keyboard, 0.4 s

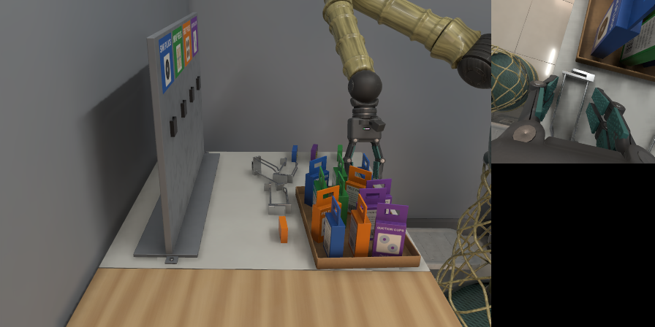R 313 493 1112, -1 94 -34, -100 0 3, 62. Camera 522, 0 38 92, 100 1 0

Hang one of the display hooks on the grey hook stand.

> f4 s1
